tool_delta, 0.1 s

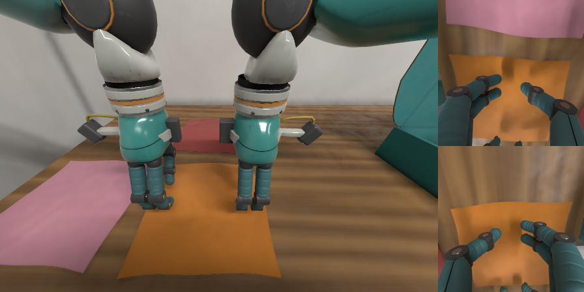R 46 211 170, 0 100 0, -1 0 -100, 29, tips 0 -24 146, 12 22 147, -12 22 147. L -95 211 171, -1 100 -1, 0 1 100, 28, tips 0 23 145, 12 -22 147, -12 -22 146. Base. Head 0 35. Camera 1055, 0 57 82, 100 0 0

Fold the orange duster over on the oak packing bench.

R500499514500500500501t500500500i500500500m500500500 L500500515499499500499t500500500i500500500m500500500 B500500500
